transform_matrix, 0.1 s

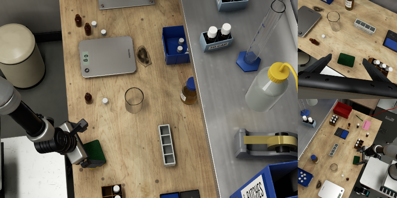R 399 9 129, 38 15 -91, 36 -93 0, 127. Camera 472 -434 1623, 9 37 -93, 99 -14 4
matrix: 0.849 0.364 0.383 0.399 0.332 -0.931 0.151 0.009 0.412 -0.001 -0.911 0.129; gripper: 0.127

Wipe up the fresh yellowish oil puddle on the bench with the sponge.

done
